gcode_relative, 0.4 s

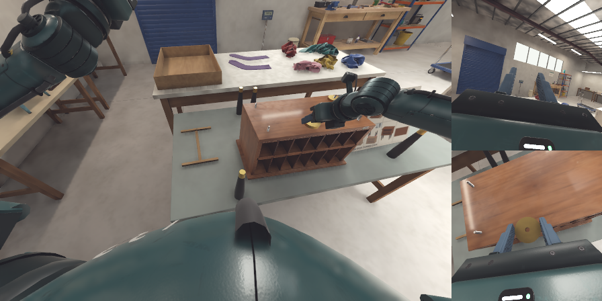R 573 -240 312, 62 13 -77, 20 -98 0, 51. L 521 260 667, 89 -9 45, -10 -100 0, 42. Base. Head 7 49. Camera 107 10 642, 66 8 -75, 12 -99 0

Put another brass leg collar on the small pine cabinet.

T1 G91 G1 X42.1 Y-86.6 Z0.9 A0.1 B0.2 C-3.7 S41.7
